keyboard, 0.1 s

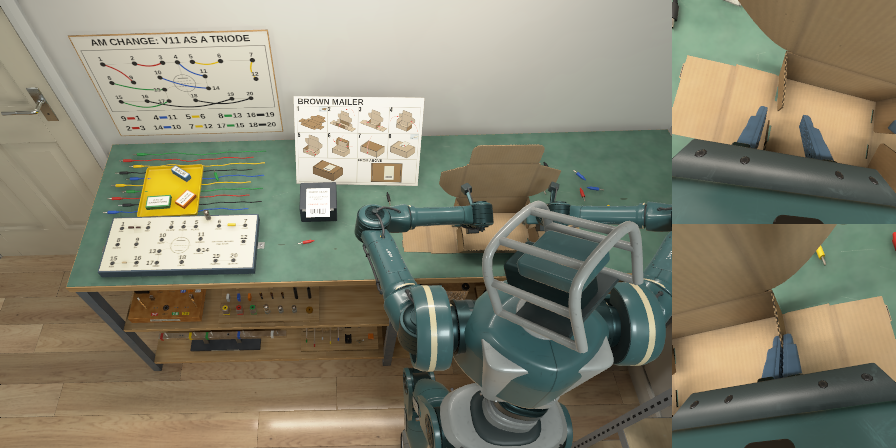R 585 1301 911, 0 84 55, 100 0 0, 2. L 369 1275 882, 4 86 51, 100 -4 0, 46. Base. Camera 1360, -2 82 57, 100 2 0

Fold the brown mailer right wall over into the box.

R> x2 L> a2 f16 s2
